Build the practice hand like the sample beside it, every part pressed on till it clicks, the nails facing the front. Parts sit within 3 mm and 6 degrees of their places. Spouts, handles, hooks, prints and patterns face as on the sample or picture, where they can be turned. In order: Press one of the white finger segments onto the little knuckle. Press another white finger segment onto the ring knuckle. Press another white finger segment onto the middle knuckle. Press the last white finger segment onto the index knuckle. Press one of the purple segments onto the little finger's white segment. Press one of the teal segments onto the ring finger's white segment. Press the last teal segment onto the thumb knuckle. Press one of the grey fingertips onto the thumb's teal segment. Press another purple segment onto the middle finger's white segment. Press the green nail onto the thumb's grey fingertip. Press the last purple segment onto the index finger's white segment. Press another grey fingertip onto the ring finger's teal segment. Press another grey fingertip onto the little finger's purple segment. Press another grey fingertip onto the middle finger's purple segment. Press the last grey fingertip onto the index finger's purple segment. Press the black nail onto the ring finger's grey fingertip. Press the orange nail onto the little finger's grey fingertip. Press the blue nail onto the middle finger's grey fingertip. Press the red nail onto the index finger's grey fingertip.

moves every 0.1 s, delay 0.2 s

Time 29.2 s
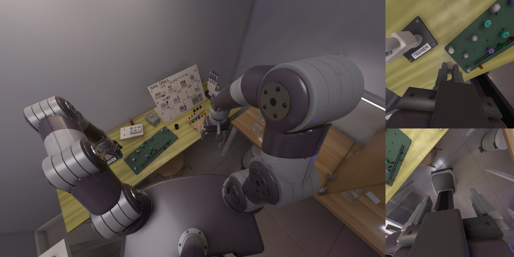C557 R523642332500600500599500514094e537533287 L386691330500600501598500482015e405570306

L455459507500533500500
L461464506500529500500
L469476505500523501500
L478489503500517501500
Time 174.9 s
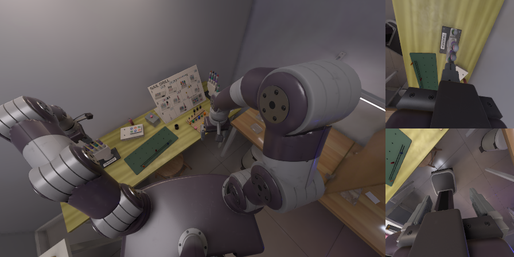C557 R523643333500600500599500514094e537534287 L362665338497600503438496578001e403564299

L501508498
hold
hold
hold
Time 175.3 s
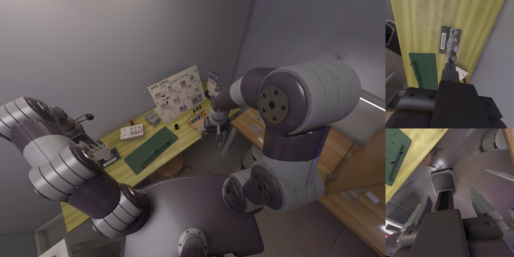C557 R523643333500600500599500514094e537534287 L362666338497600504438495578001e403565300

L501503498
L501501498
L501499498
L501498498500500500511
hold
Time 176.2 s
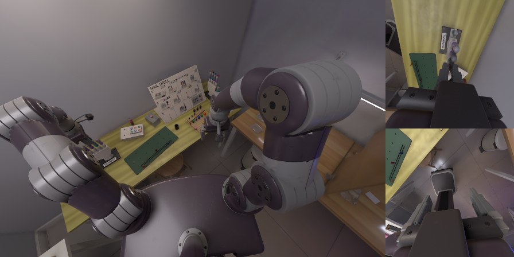C557 R523643332500600500599500514094e537534286 L362665337497600504438496578012e403564299

L502492499499500499500
L503488498499500499500
L506485497
L513491495499500499500
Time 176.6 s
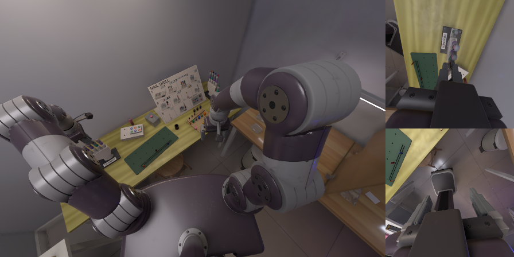C557 R523643332500600500599500514094e538534286 L363663337498600502438497579012e404563298

L521502493
L531516491499500499500
L539526488
L546533486
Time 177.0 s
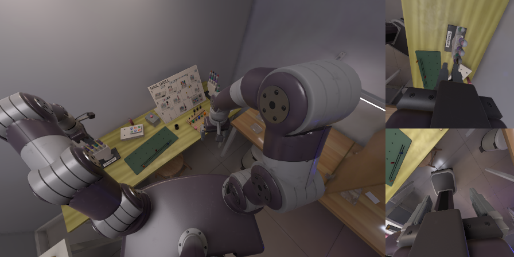C557 R523643333500600500599500514094e537534286 L371664335499600501438499579012e408560298

L550536485500501500500
L552538484
Re500501500 L552538483e511512516
L551538484
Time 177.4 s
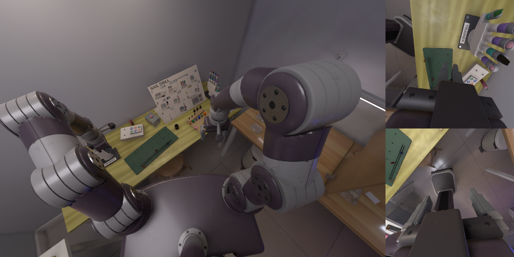C557 R523643332500600500599500514094e537534286 L392680329499600500439499579012e414562301

L550538484500501499500
L545535486
L539533488
L527529491
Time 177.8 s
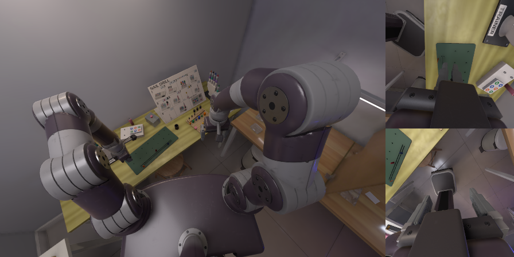C557 R523643332500600500599500514094e537534286 L413697322500600500439500580012e420571310

Re500501500 L515524495e505523514
L506516499e501516510
L502510499e499510506
Le499504503
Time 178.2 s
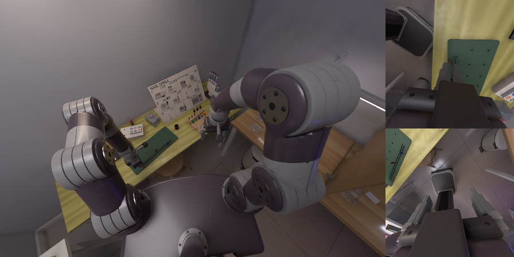C557 R523643332500600500599500514094e537535286 L420707320500600500439500580012e423580316

L500500499
hold
hold
hold
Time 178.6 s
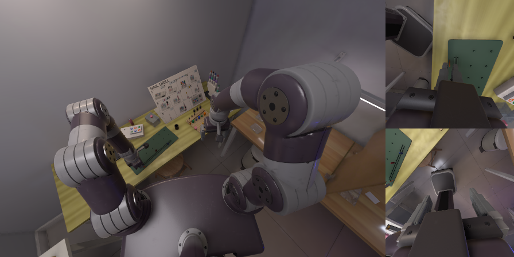C557 R523643332500600500599500514094e537535286 L421709320500600500439500580012e422582317

hold
hold
hold
L500500500
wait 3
L501502499
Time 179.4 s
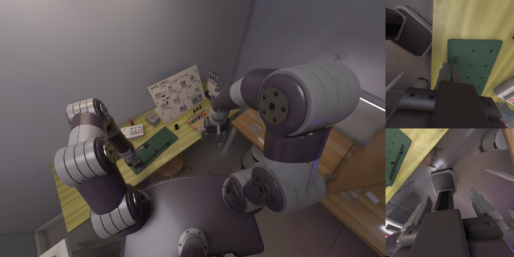C557 R523643332500600500599500514094e537535286 L420709320500600500439500580012e422582317

L501506499
L500511499
L500515500500499501500
L501513499
L501508499
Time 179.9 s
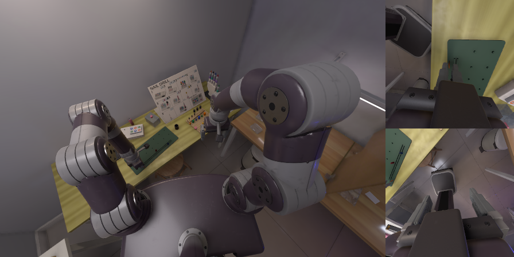C557 R523643332500600500599500514094e537535286 L420713320500600500439500579012e422587318

L500503499
L500500499500500500488
hold
hold
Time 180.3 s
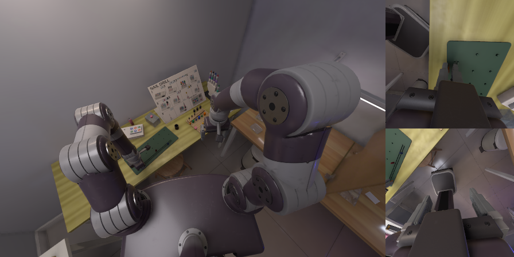C557 R523643332500600500599500514094e537535286 L420716320500600500439500579010e422589319

L501500499
L501499499
L501497499
L500493499
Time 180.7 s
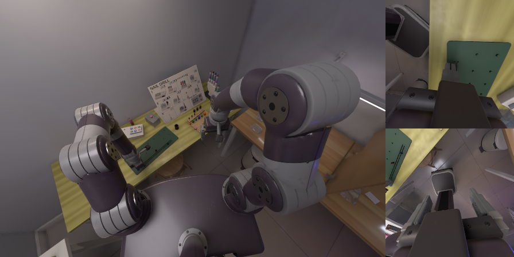C557 R523643332500600500599500514094e537535286 L420716320500600500439500579001e422589319

L499484500501502500500
L498476501501505500500
L494472501500512500500
Re500501500 L489471504499519500500e493473495
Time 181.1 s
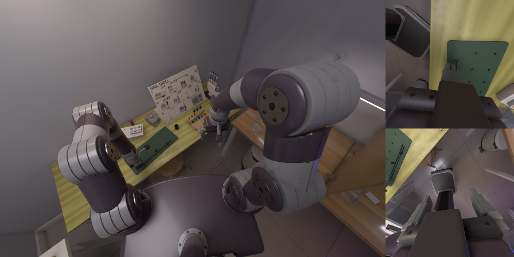C557 R523643332500600500599500514094e537535286 L420711320500600500440499580001e422583317

L484473507499527500500e492476492
L481476508500534500500e493480488
L479478509500538500500e493483488
L477478509500540500500
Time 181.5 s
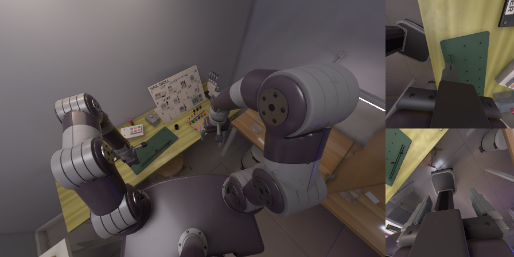C557 R523643332500600500599500514094e537535286 L415699323500600500470500595001e419572313

L477479509500541500500
L477479510500541501500
L477478510500541501500
L477478509500540501500
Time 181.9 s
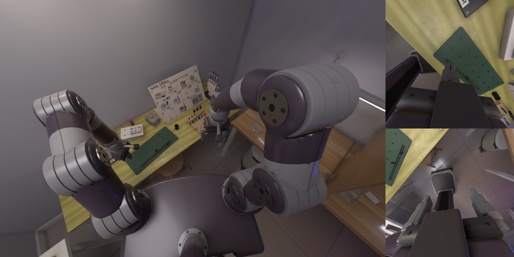C557 R523643332500600500599500514094e537535286 L405691327500600501528499596001e416566308

L478479509500540501500
L478479509500541501500
L477478509500541501500
L477478509500540501500
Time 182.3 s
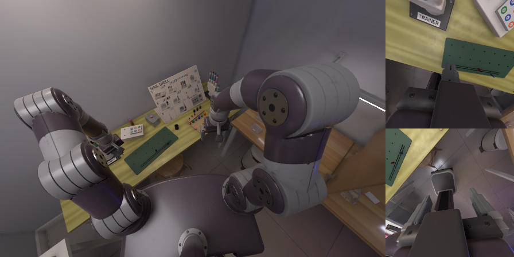C557 R523643332500600500599500514094e537535286 L395682331499600501578500562001e414562305

L478479509500540502500
L477479509500541502500
L477478509500541501500
L478478509500540501500
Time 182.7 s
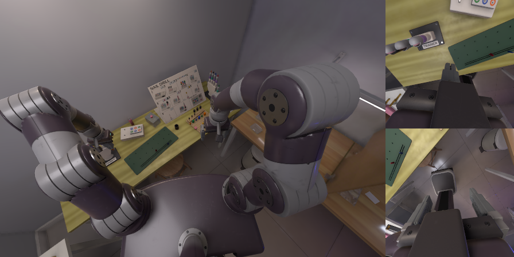C557 R523643332500600500599500514094e537535286 L385673335499600502600501507001e412559302

L479479509500539502500
L480480508500538502500
L483484507500532502500
L486488506500526501500
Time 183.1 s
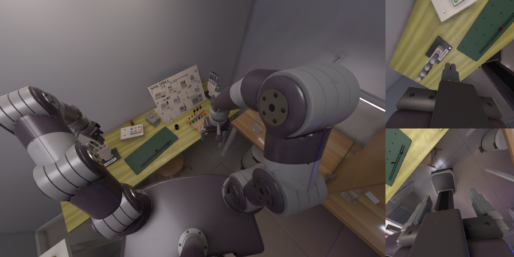C557 R523643332500600500599500514094e538535286 L375664340498600503586503450001e410558301

L491496504500518501500
L494502502500511501500
L498505500500505501500
L500504499
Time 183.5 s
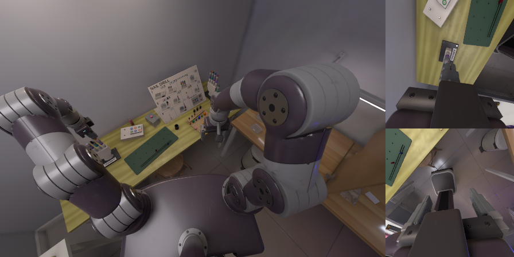C557 R523643332500600500599500514094e538535286 L369661343498600503563504422001e408560301

hold
hold
hold
hold
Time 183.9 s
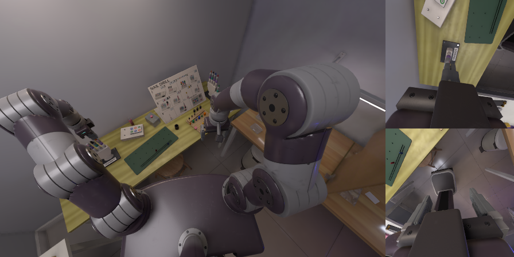C557 R523643332500600500599500514094e538535286 L369662342497600503562504422001e407561302

hold
L501502500
L502505500
L502506500
L501505499
L500504500
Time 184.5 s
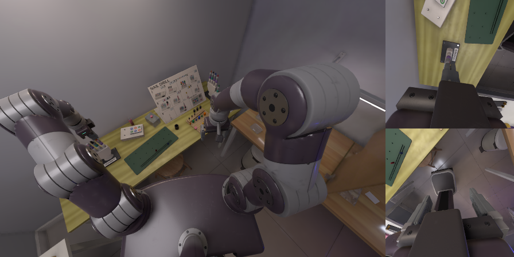C557 R523643332500600500599500514094e538535286 L369664343497600503562504422001e407562302

L500504501
L500504500
L500505500
L501507500
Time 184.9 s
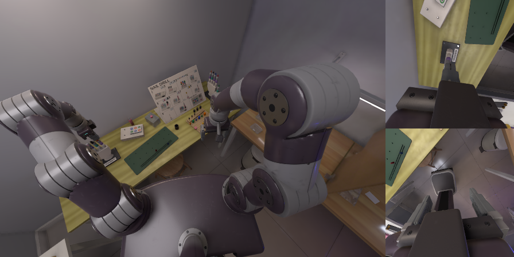C557 R523643333500600500599500514094e537535286 L369666343498600503562504422001e406563303

L501508499
L501508499
hold
hold
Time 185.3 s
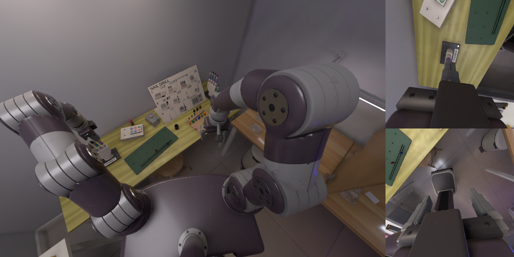C557 R523643333500600500599500514094e537535287 L368667343497600503562505422001e405564304

hold
L501507499
L501508499
hold
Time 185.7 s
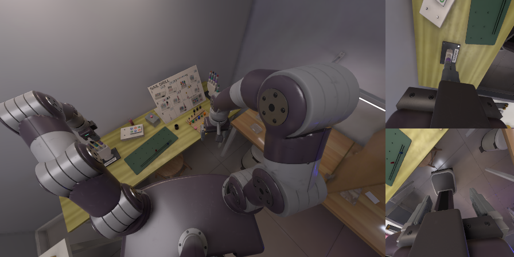C557 R523643333500600500599500514094e537535286 L368667343497600503562505422001e405564304

hold
L501504499
L501502499
L501500499
L501499499500500500511
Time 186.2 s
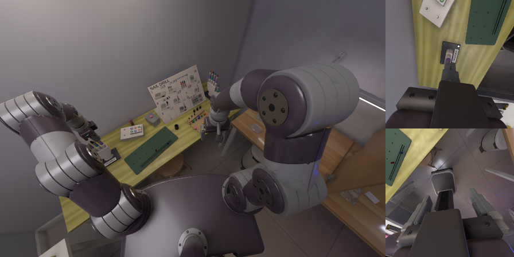C557 R523643333500600500599500514094e537535286 L369668343497600503562505422001e405564304

L501498499
hold
hold
hold
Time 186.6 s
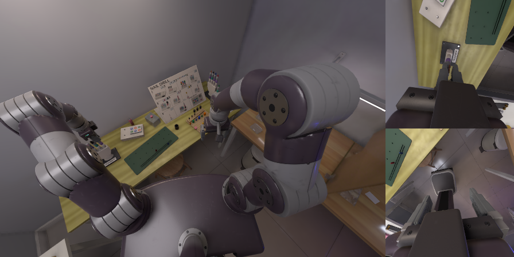C557 R523643332500600500599500514094e538535286 L369667343497600503562504422012e406564303

hold
L501498499
L501495499500500499500
L502492499499500499500
L504487499
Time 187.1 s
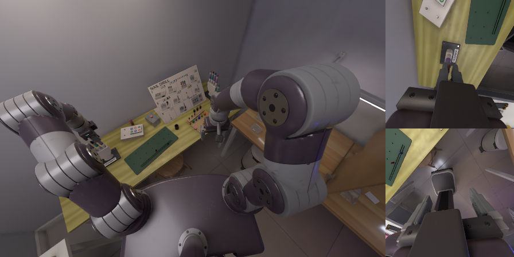C557 R523643332500600500599500514094e538535286 L369667343498600503562504422012e406563303

L507484501499500499500
L515489502
L523498504499500499500
L534509506
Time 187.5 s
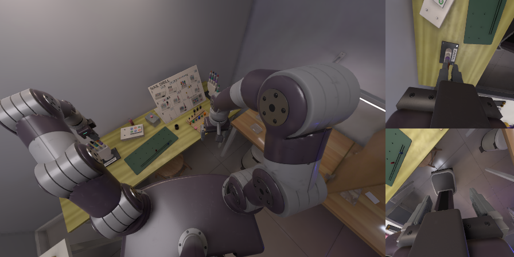C557 R523643332500600500599500514094e538535286 L371662343499600502562502422012e409560303

L544517508499500499500
L551523509
L556526511500499500500
L557527511
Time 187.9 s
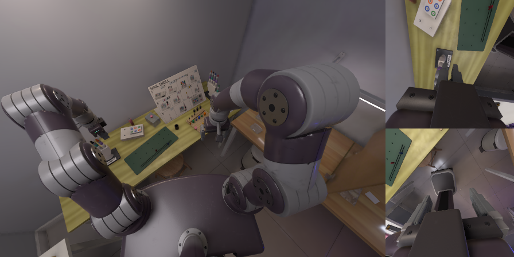C557 R523643332500600500599500514094e538535286 L390669347500600500562500422012e416561307

L558527511
L558527511
L558528511500499499500
L559529511
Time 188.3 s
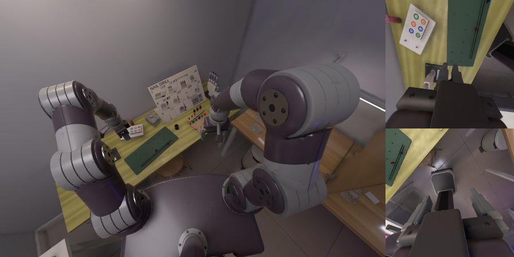C557 R523643332500600500599500514094e537535286 L414681352499600500563500422012e428566316

L558528512
L557527512
L555527511501499499500
L548525510
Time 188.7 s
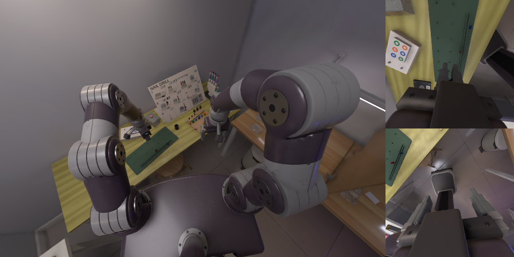C557 R523643332500600500599500514094e537535286 L436692357499600499564500423012e442575324

L540523508
L527522505
L515521503
L507515501
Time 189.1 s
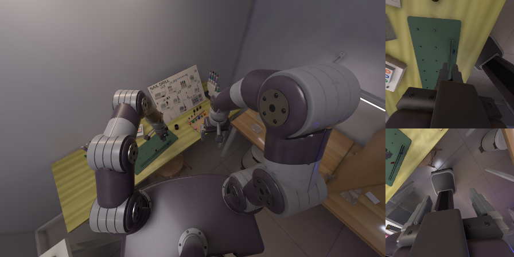C557 R523643332500600500599500514094e537535285 L454703361499600499564500423012e453585328

L502508500
L500503500501500500500
hold
hold
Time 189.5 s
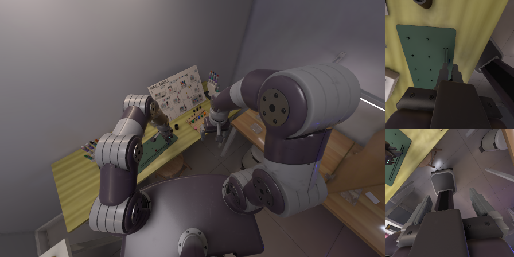C557 R523643332500600500599500514094e537535285 L457709361500600500564500423012e455590329

hold
hold
L500502499
L500506499
L500512500
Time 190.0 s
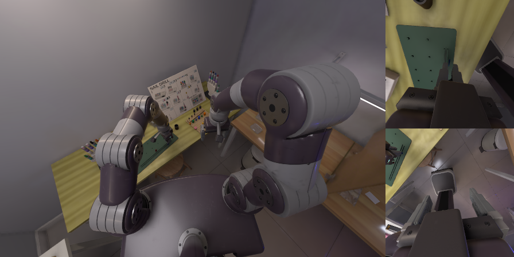C557 R523643332500600500599500514094e537535286 L457709362500600500564500424012e455590330

L499516500500499500500
L499514499
L500508499
L500503500
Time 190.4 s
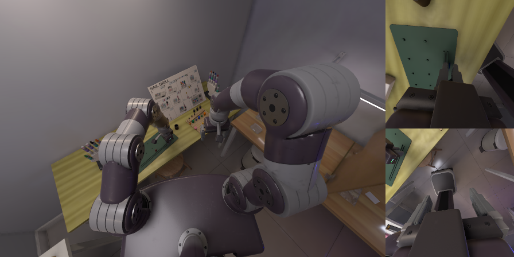C557 R523643332500600500599500514094e537535285 L457716362500600500565500424012e455596331

L500500499500500500488
hold
hold
hold
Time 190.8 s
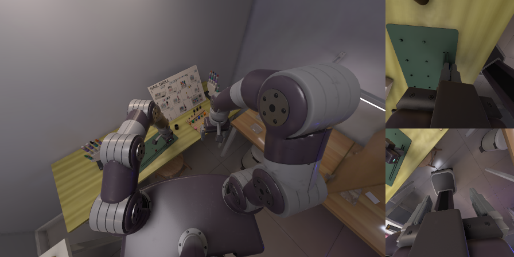C557 R523643332500600500599500514094e537535286 L457716362500600500565500424002e455597331

hold
L500497499
L500493499
L498484498500499500500
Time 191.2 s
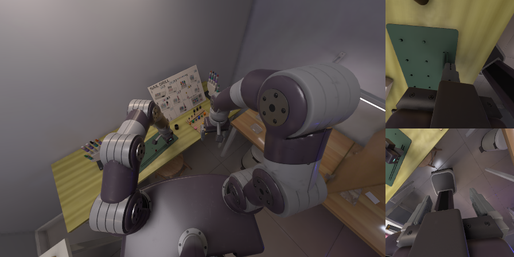C557 R523643332500600500599500514094e537535286 L457716362500600500565500424002e455596331

L495475498501496500500
L488471496500489500500
L479470493500482500500
L469473491500473500500
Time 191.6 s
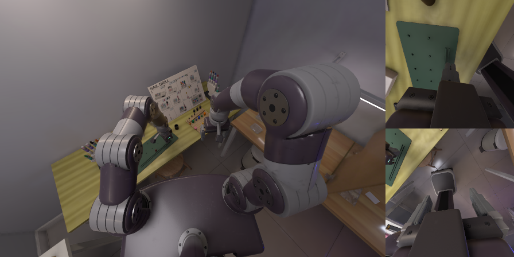C557 R523643332500600500599500514094e537535286 L455707361500600500571500429002e453588329

Re500501501 L462475488500466500500e474475494
L457477487499462500500
L455477487500460500500
L454477486500458500500
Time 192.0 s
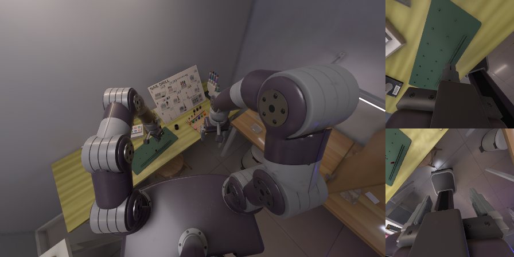C557 R523643332500600500599500514094e537536286 L437695356500600500597500476002e442577325

L454476485500458501500
L453476486500459501500
L454476486500459501500
L454477486500459500500
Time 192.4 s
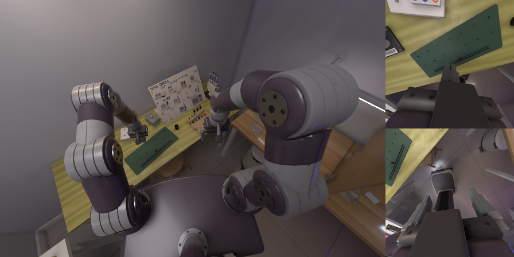C557 R523643332500600500599500514094e537536286 L417685350500600501593500537002e430568318

L453477486500458500500
L453476486500459501500
L453476486500459501500
L454476486501458500500
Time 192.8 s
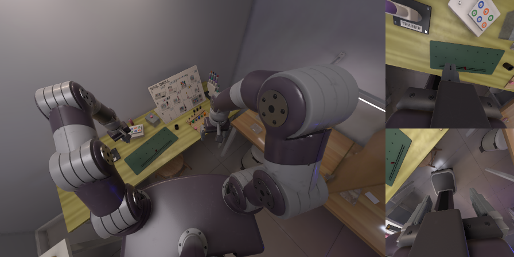C557 R523643332500600500599500514094e537536286 L400677345499600502561499579002e419562310

L454476487501458500500
L454476487501459500500
L453476487500459500500
L456478487500461500500
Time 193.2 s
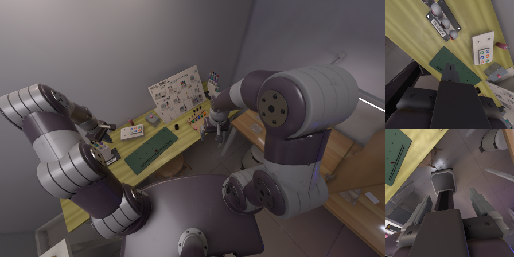C557 R523643332500600500599500514094e537536286 L380666340499600503503497600002e411558302

L459479487501463501500
L466484489501470501500
L474489491500476500500
L483499495500484500500
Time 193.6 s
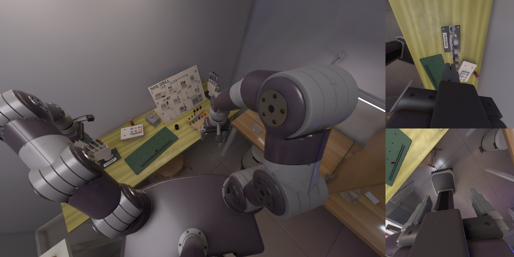C557 R523643332500600500599500514094e538536286 L362658335498600503452496588002e404558297

L491506497500491501500
L497508498
L500505499501499501500
L501502499
